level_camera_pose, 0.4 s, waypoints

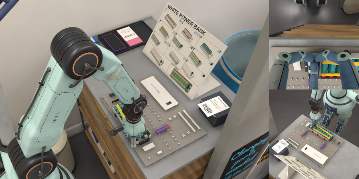R -5 1028 644, 0 100 0, 0 0 100, 3, tips 0 -9 132, 8 5 132, -9 5 132. Base. Camera 1062, 0 74 67, 100 0 0
R499757411500600500500500600003t500500500i500500500m500500500 B500500500

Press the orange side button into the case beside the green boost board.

R499758411500600500500500600001t500504498i495495496m505497497
